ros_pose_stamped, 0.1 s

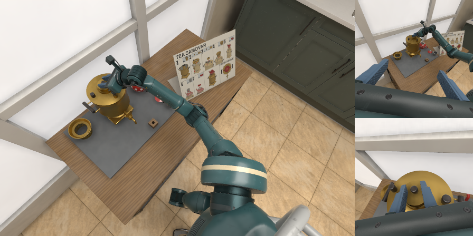R 582 -534 294, 82 -9 -57, -11 -99 0, 30. L 378 44 572, 29 -83 -48, -96 -26 -12, 110. Base. Camera 240 -121 971, -1 -41 -91, -98 -16 8
right_pose: {position: {x: 0.5815, y: -0.5337, z: 0.2938}, orientation: {x: 0.884, y: -0.050, z: 0.463, w: 0.024}}
right_gripper: {position: 0.0302}
left_pose: {position: {x: 0.3777, y: 0.0443, z: 0.5715}, orientation: {x: 0.664, y: -0.545, z: 0.436, w: 0.268}}
left_gripper: {position: 0.1100}
base: {forward: 0.0000, left: 0.0000, turn_left: 0.000}

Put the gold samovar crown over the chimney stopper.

right_pose: {position: {x: 0.5708, y: -0.5322, z: 0.3018}, orientation: {x: 0.884, y: -0.050, z: 0.463, w: 0.024}}
